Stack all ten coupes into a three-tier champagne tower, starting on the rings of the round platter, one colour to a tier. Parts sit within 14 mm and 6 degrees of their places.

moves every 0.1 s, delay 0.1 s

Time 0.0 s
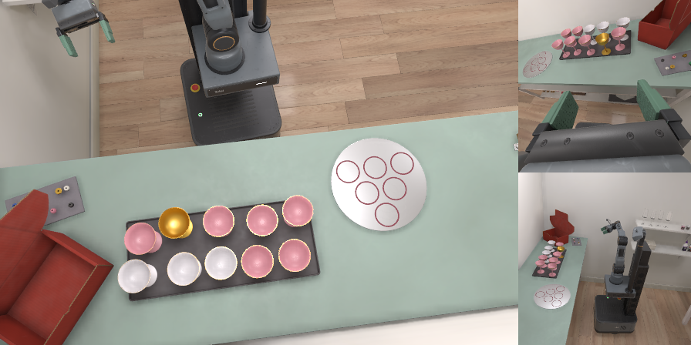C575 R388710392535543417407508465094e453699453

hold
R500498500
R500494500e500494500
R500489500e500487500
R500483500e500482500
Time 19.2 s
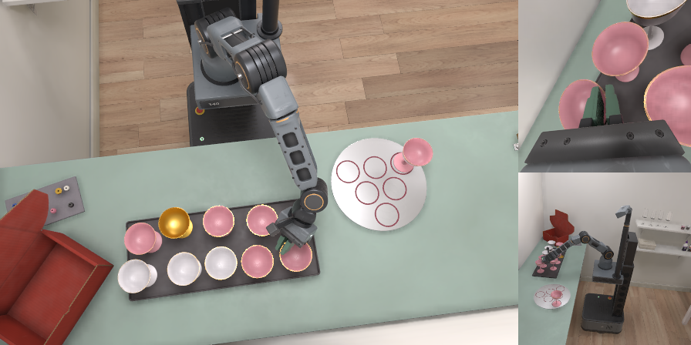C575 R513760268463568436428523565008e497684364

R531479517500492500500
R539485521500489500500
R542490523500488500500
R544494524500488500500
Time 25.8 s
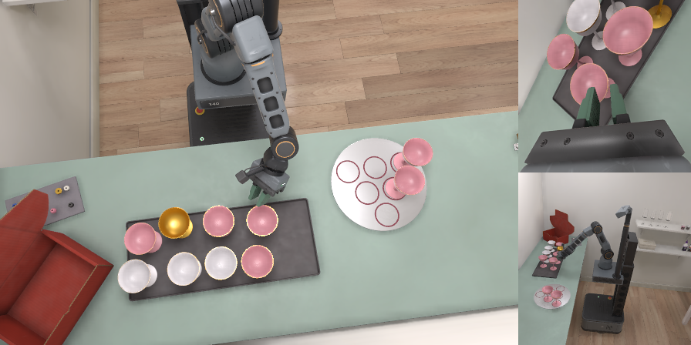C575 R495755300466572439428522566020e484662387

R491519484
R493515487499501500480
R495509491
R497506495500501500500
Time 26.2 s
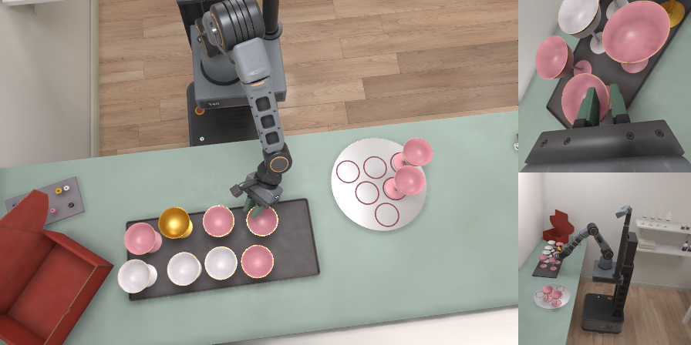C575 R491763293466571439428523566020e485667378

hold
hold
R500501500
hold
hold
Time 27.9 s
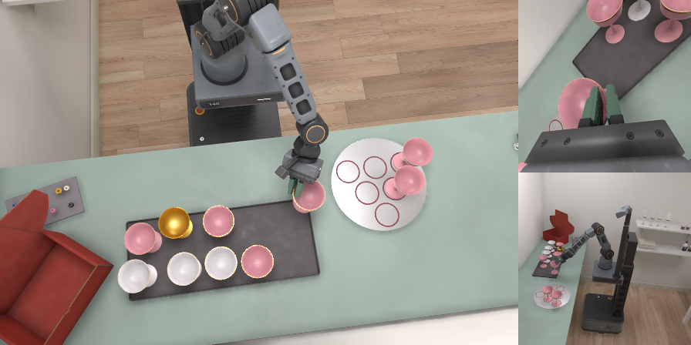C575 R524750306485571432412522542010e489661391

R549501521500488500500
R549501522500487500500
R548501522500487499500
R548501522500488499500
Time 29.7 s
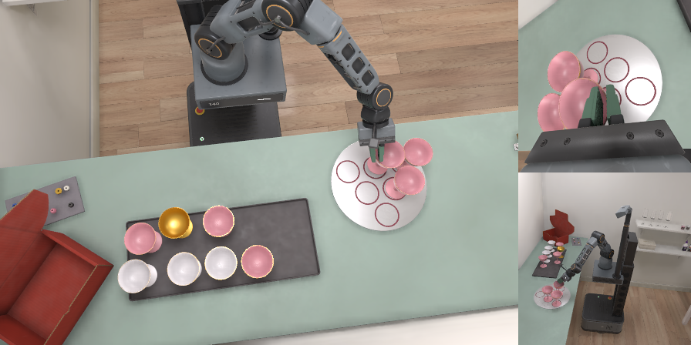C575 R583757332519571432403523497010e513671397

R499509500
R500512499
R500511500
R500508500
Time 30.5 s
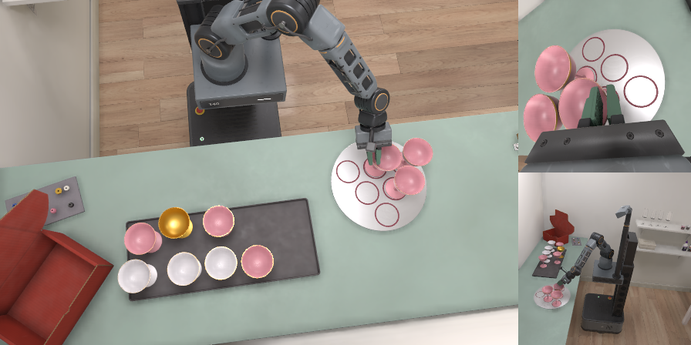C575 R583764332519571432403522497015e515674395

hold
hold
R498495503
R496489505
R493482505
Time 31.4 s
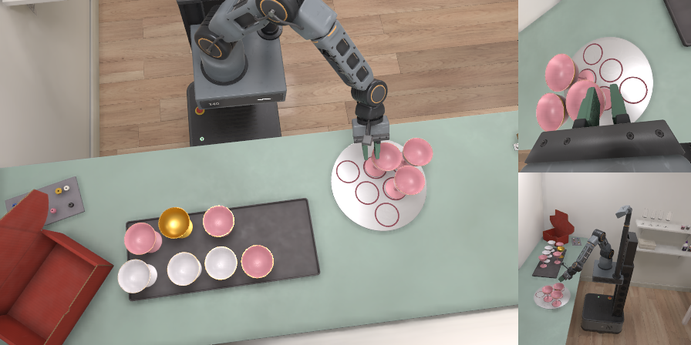C575 R576755333517571432403523500020e508668398

R457495470500514501500
R457499468499515501500
R457500467499515500500
R457500467499516500500
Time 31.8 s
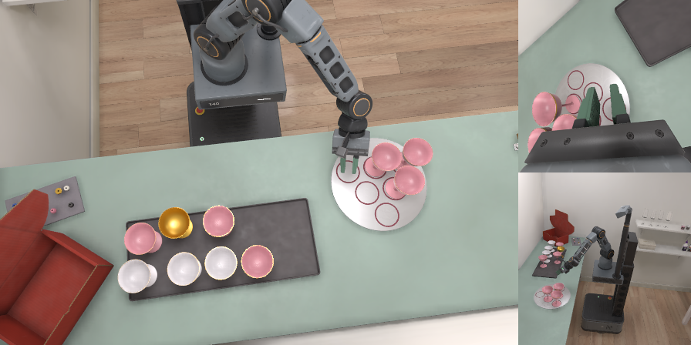C575 R558752320503571430404522519020e502665395

R457501468499516501500
R458501468499515501500
R458501468499515501500
R457501468499515501500
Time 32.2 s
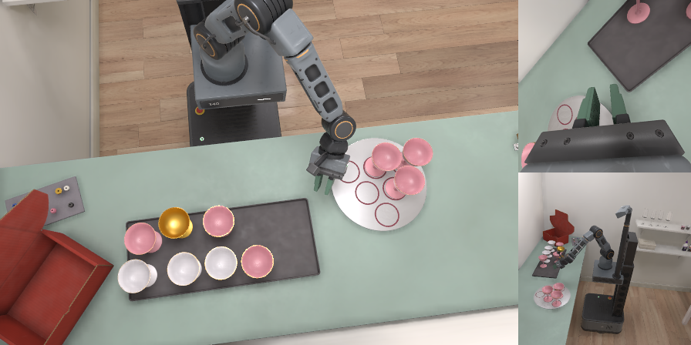C575 R539752306486570430411522540020e498666389

R457500468499515500500
R457500468499515500500
R458500468499514501500
R458501469499514501500
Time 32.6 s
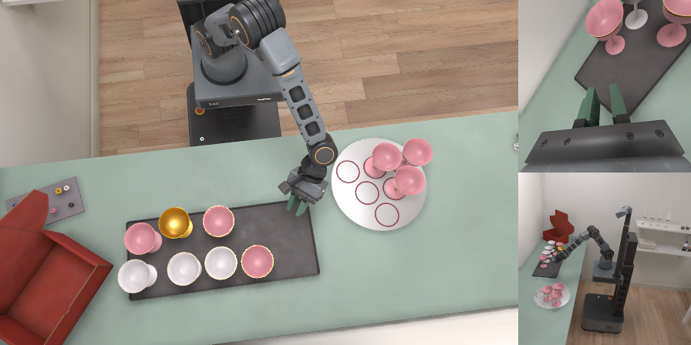C575 R519753292470569434423523559020e495669381

R459501470499514501500
R463500473499512501500
R470500477499509501500
R479500484500506500500
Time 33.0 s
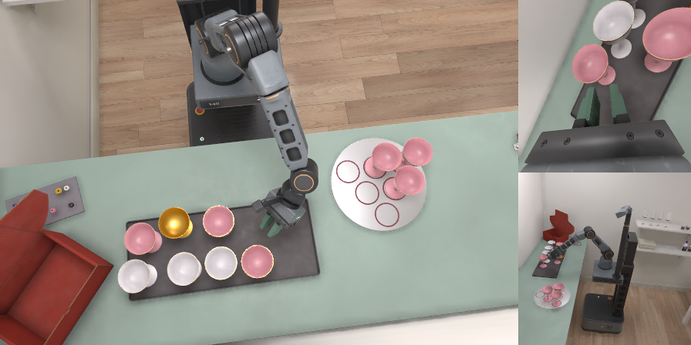C575 R501753279456568442436522574020e491674372

R487500491500504500500
R494499496
R499500499
hold
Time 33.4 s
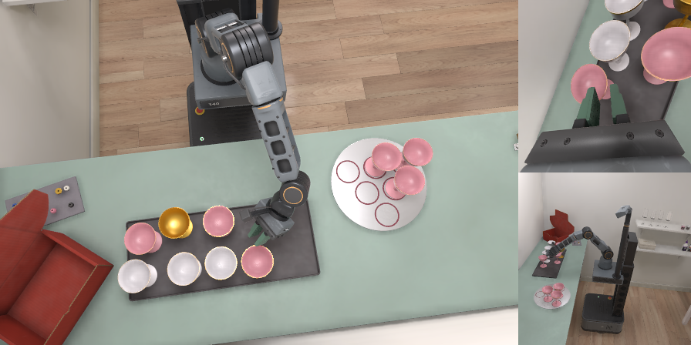C575 R495753274452568445441522578020e489676368

hold
R498505496
R494510492500499500500
R490515487499498500500
R487518485499499500500
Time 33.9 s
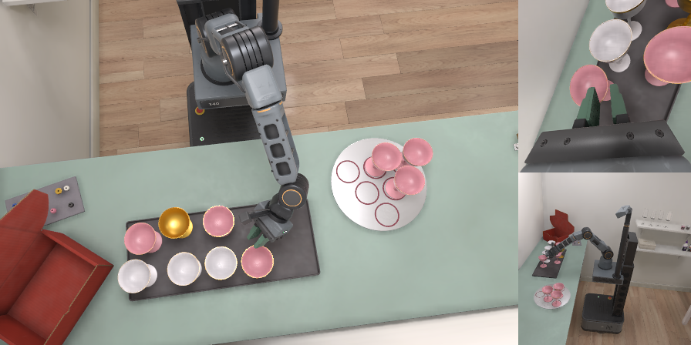C575 R494755272452568444441522577020e489678367

R488518486500501500500
R490514488500502500480
R493509493
R496505496
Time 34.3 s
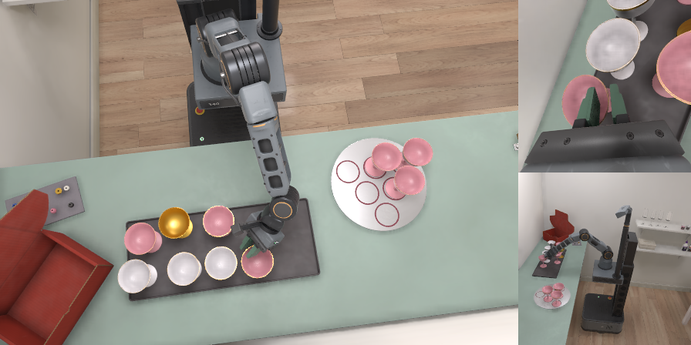C575 R488763266452568444441522578020e488683361

R498502498
hold
R500500500
hold
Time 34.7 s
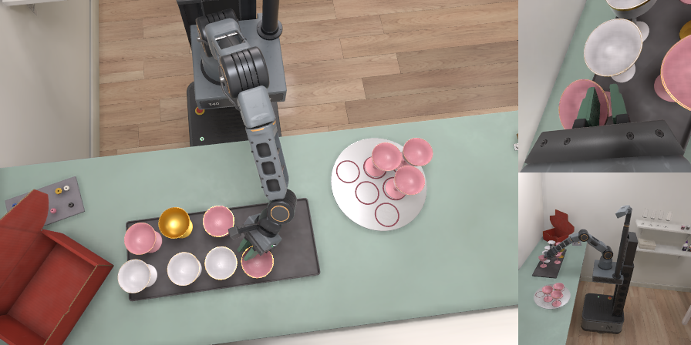C575 R487764265452567444441522578020e488685360

hold
hold
hold
R500495500
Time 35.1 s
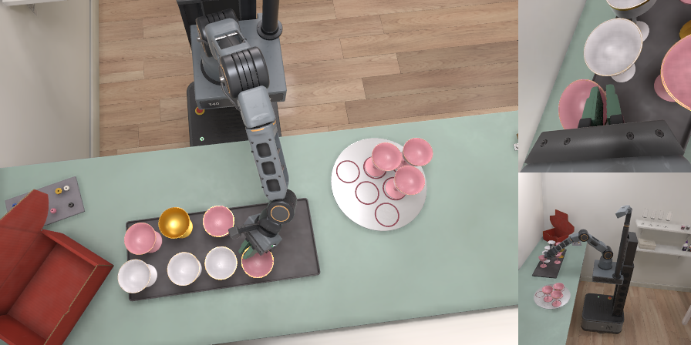C575 R487764265452567444441522578010e488685360

R501489500
R506481501500498500500
R513476503500496500500
R526476507499493500500
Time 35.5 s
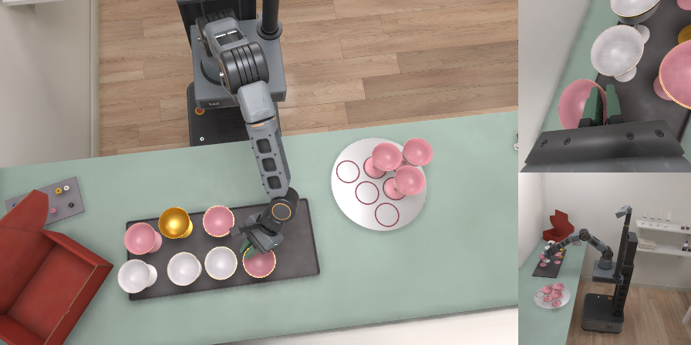C575 R489758265453568443440522577010e488683362

R539480511500490499500
R548485513500488500500
R551490513500487500500
R552496513500486500500
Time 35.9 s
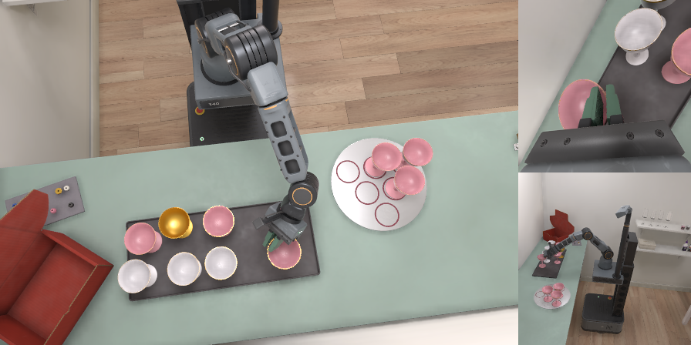C575 R507750270462567436428522566010e492677368

R552498514500486499500
R553499514500487499500
R553500514500487500500
R553501515500487500500
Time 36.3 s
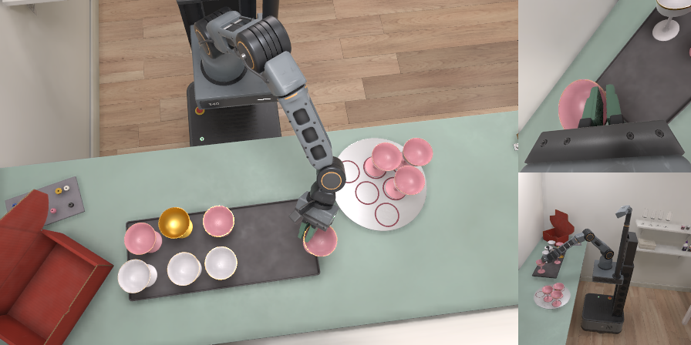C575 R531750276477568430416522550010e499677372

R552500515500487499500
R552500515500487499500
R553501514500487500500
R553500514499487500500
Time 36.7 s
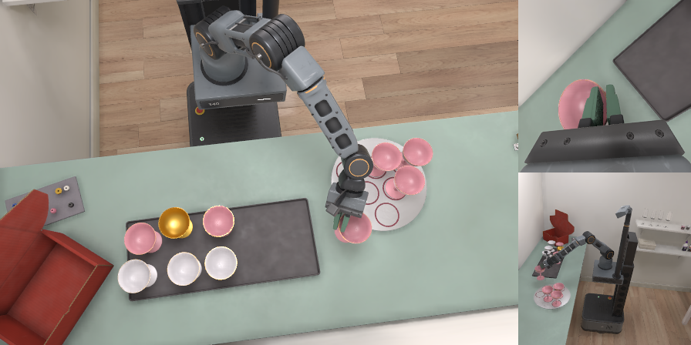C575 R554750282491568427408523532010e506679375

R552501515499488499500
R551502515500488499500
R549504514500489500500
R540508512500491500500
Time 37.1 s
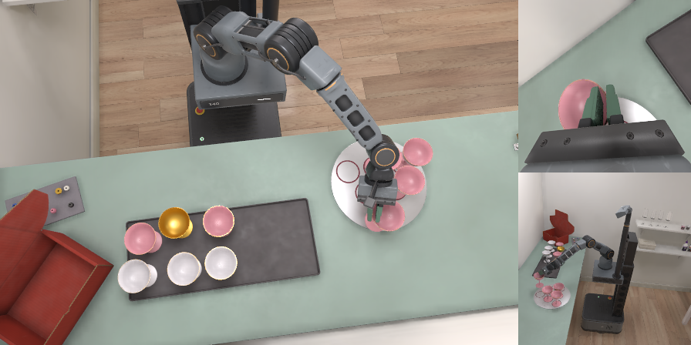C575 R578751289505568426404523514010e515685377

R530512509500493500500
R517512504500496499500
R507510502500498499500
R501505501
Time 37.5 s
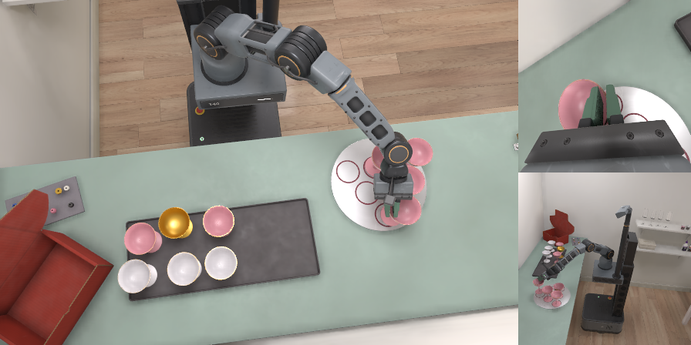C575 R589756292511568427403523506010e521692377

hold
hold
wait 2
R500504500
R500509501500499500500
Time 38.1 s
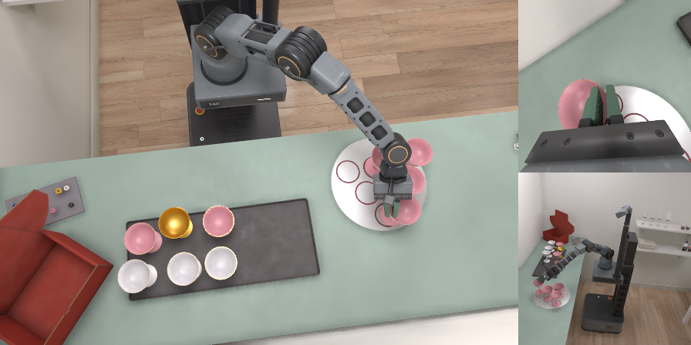C575 R589757292512568427403523506010e521693377

R500513501
R499513501
R499510500
R500507500500500500510
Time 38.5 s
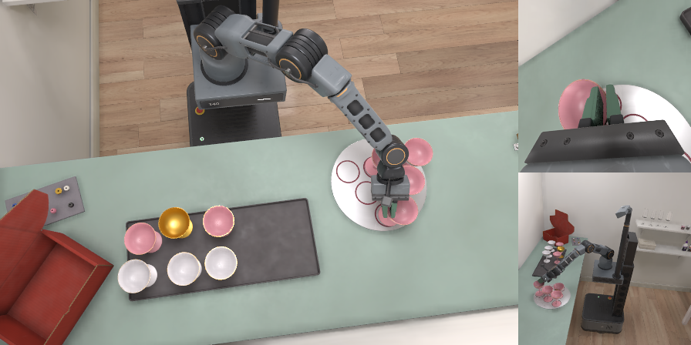C575 R589762292512567427403523505010e522694376

R500503500
hold
hold
hold
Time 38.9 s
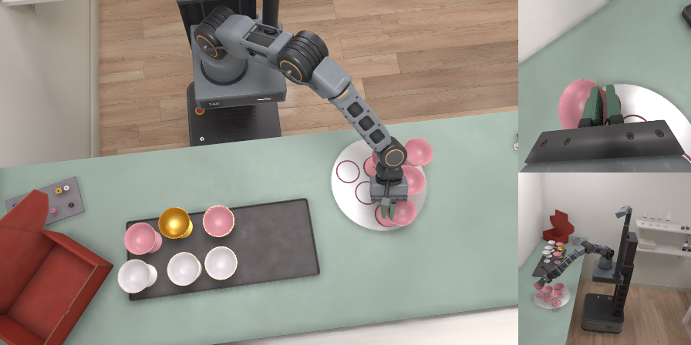C575 R589764292512568427403522505010e522695376

hold
hold
hold
R499494503
R497488506
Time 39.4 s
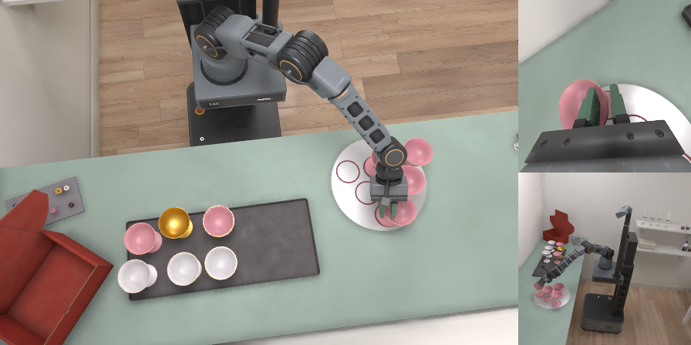C575 R589764292512568427403523505020e522695376

R491482509
R484478509501501501500
R470480507501503501500
R456485504500505500500
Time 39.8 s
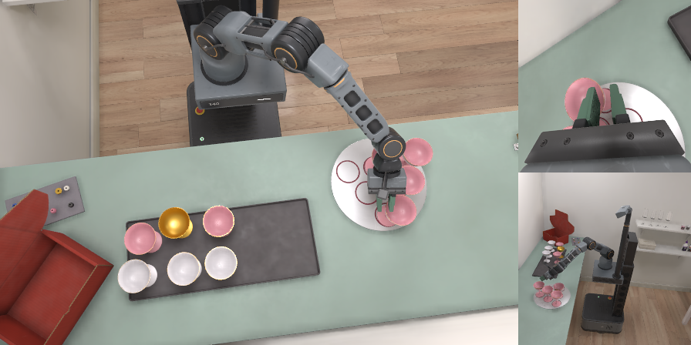C575 R584755296511568427403522506020e519687379

R449491501500507500500
R446496498501508500500
R445499496501508500500
R445500496501509500500
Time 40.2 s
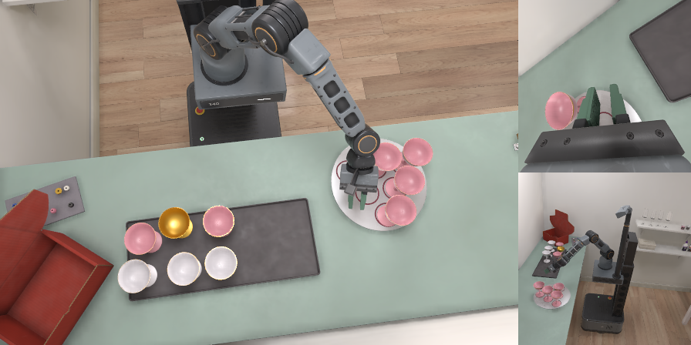C575 R561752296504568427404522516020e508675382

R446500497501509500500
R446501496501510500500
R444501496500510500500
R445500496500510500500
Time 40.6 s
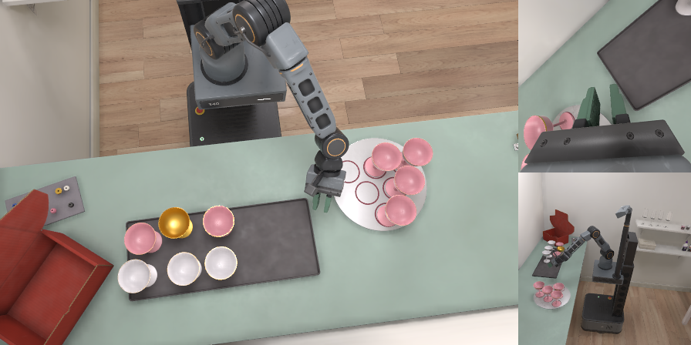C575 R536752295494569428407523530020e497668384

R446500496501511500500
R446500497501511501500
R445501497501511501500
R445500497500512500500
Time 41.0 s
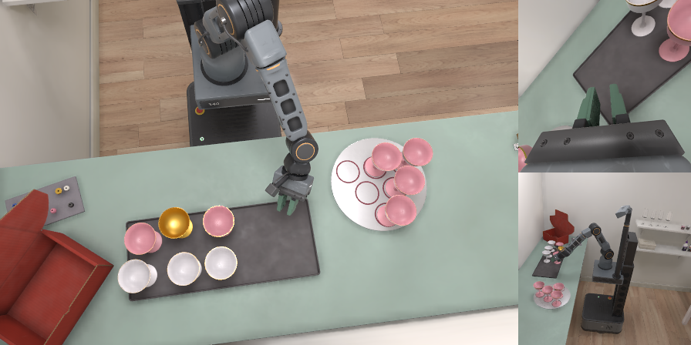C575 R512752294482569430413522544020e489664385

R445500496500512500500
R445500496500512500500
R445500497501512500500
R446500497501512500500
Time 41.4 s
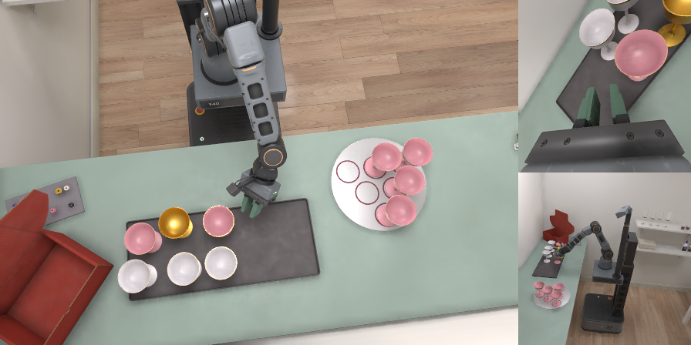C575 R487752292470570435423522559020e481662385

R446500497500512500500
R446500497500513500500
R445500498500513500500
R445500498500512500500
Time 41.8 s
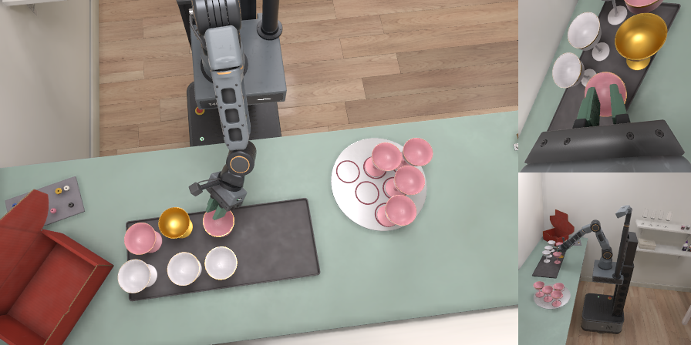C575 R463752291459570442436522573020e474662384

R446500497500512500500
R446500497500512500500
R446500497501511500500
R447500497501511500500
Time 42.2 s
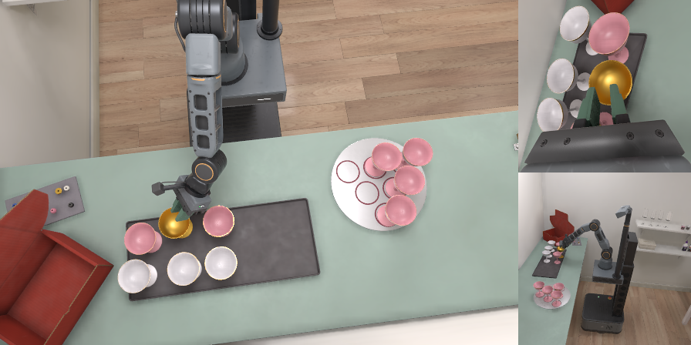C575 R439752290450571451450523584020e467663381

R453500498500510500500
R460500498500508500500
R472499499500506500500
R484500499
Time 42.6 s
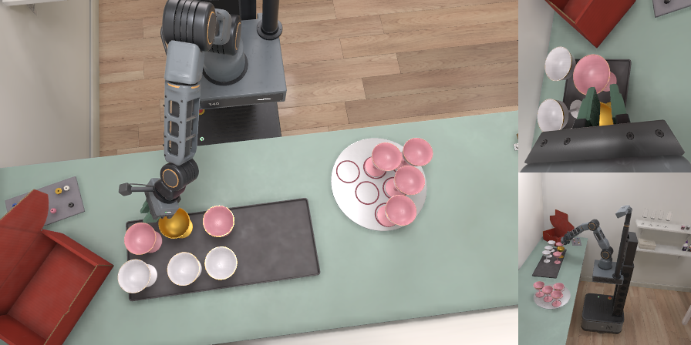C575 R419752289444572459462522590020e460666377

R493499499500501501500
hold
hold
hold
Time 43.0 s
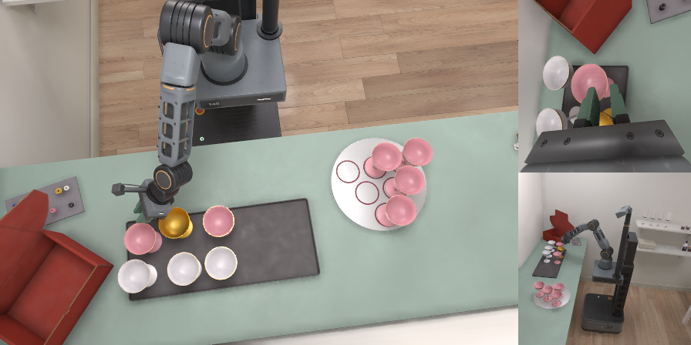C575 R416752289443571460464522591020e458667376

hold
R497505497
R493511494499499500500
R488518491
R485520489
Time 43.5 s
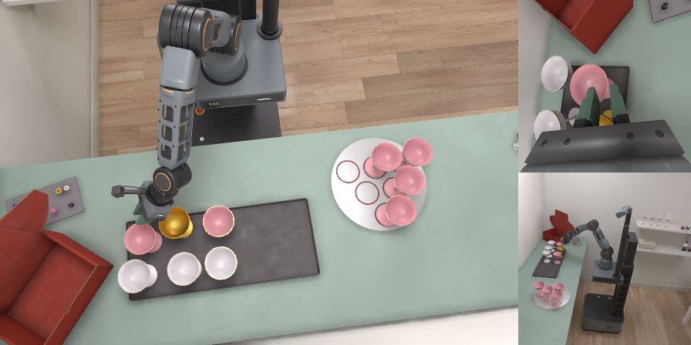C575 R415755288443571459463522590020e458668374

R485519489
R488515491500501499480
R492509494
R495505497
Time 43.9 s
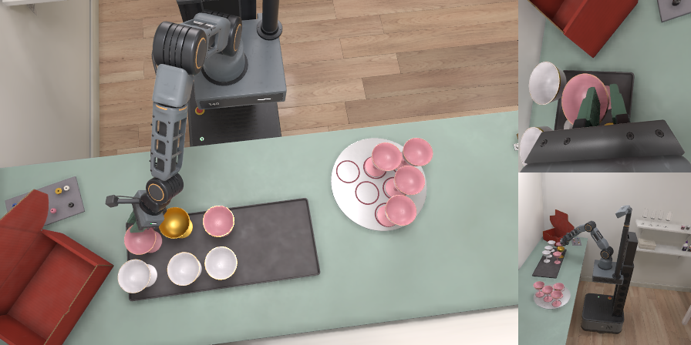C575 R408763283443571459463523590020e454674368

R498503499
hold
hold
hold
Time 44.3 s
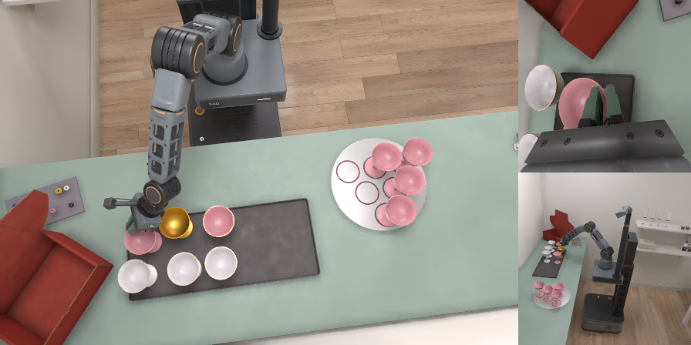C575 R407764283443571459464523590010e453676367

hold
R500496500
R500489500
R500479500
R500470500499501501500
R500459500
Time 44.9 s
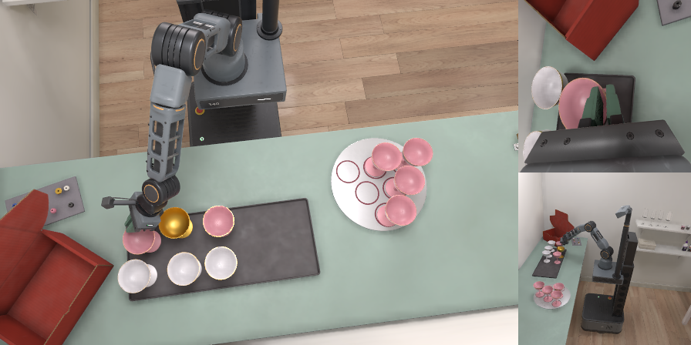C575 R407760283443572459464523590010e453674369

R501452500500501500500
R504450501
R509453502
R521460504500498500500
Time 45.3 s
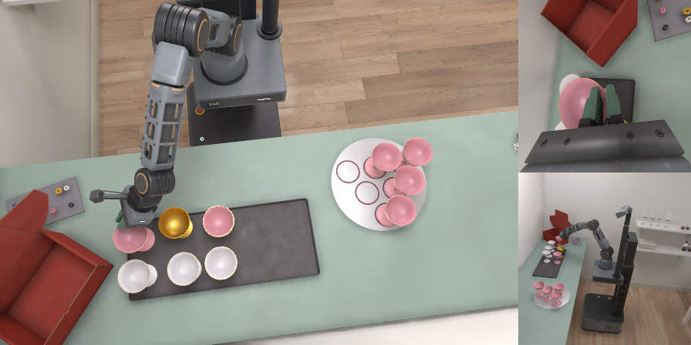C575 R408740283442571460465523591010e456667376

R532468506500495500500
R543478507499494500500
R549486508500493500500
R551493509500491500500
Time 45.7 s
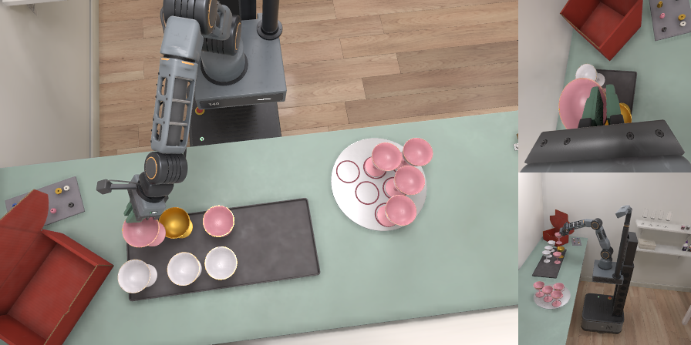C575 R422725285445571456459523588010e462661386

R552499509500490500500
R553503509500490500500
R553506509500490500500
R553508509500490499500
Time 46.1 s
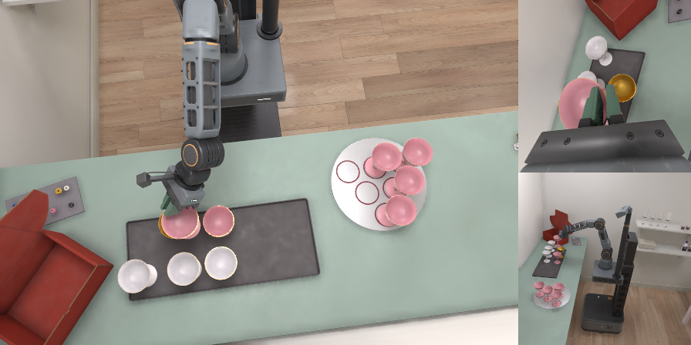C575 R445724289451571449447522582010e468658393

R553509509500490499500
R553511509500489500500
R553512509500489500500
R552512509500489499500
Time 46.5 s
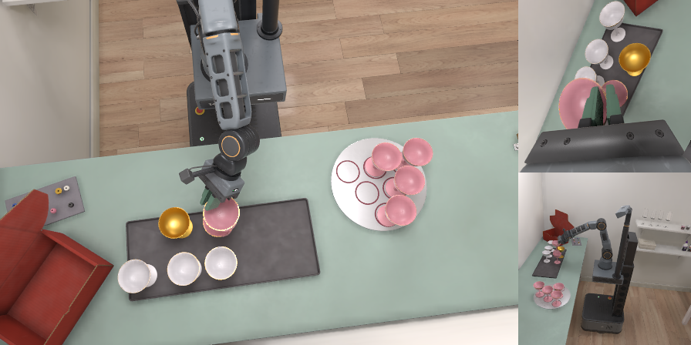C575 R468728293460571442435522572010e472656397

R552512508500489499500
R552512509500488500500
R552512509500488500500
R552512509500489500500
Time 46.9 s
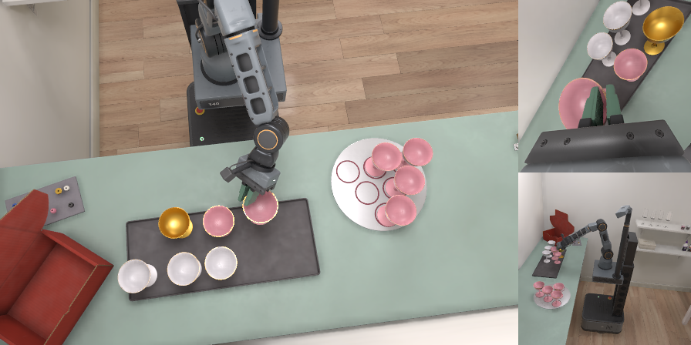C575 R491733297470571436423522560010e477657397

R552512509500489500500
R553512510500489499500
R552512510500489499500
R552511509500489500500
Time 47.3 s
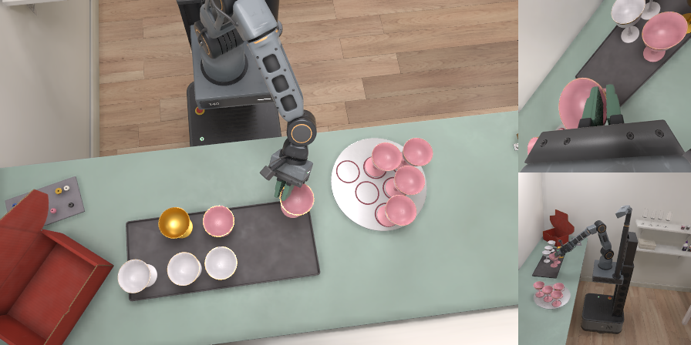C575 R515738301481571432414522546010e484659395

R552511509500490500500
R552511510500490499500
R552511510500490499500
R552511510500491500500
